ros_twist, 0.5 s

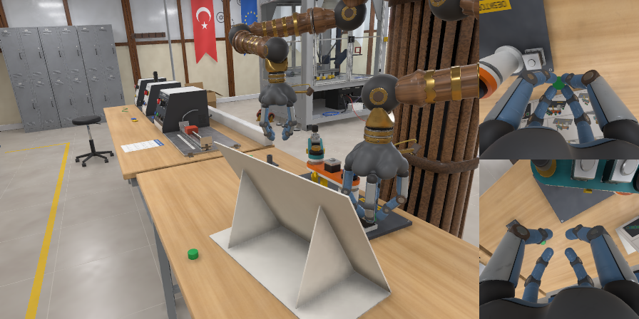R 469 -52 188, -1 1 -100, 92 39 0, 43, tips 0 -31 179, 31 0 179, 0 32 179, -31 0 179. L 417 401 95, 1 0 -100, -73 68 0, 20, tips 0 19 178, 20 0 179, 0 -21 178, -19 0 178. Base. Camera 890 992 491, -24 -91 -33, -96 27 -6

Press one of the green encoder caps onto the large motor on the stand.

right_twist: {linear: {x: 0.106, y: -0.160, z: -0.134}, angular: {x: 0.00, y: 0.00, z: 0.13}}
right_gripper: {position: 0.043}
right_thumb: {thumb_x: 0.000, thumb_y: 0.000, thumb_z: 0.000}
right_index: {index_x: 0.000, index_y: 0.000, index_z: 0.000}
right_middle: {middle_x: 0.000, middle_y: 0.000, middle_z: 0.000}
right_ring: {ring_x: 0.000, ring_y: 0.000, ring_z: 0.000}
left_twist: {linear: {x: -0.052, y: -0.096, z: 0.037}, angular: {x: 0.00, y: 0.01, z: 0.17}}
left_gripper: {position: 0.005}
left_thumb: {thumb_x: 0.000, thumb_y: 0.000, thumb_z: 0.000}
left_index: {index_x: 0.000, index_y: 0.000, index_z: 0.000}
left_middle: {middle_x: 0.000, middle_y: 0.000, middle_z: 0.000}
left_ring: {ring_x: 0.000, ring_y: 0.000, ring_z: 0.000}
cmd_vel: {linear: {x: 0.000, y: 0.000}, angular: {z: 0.000}}
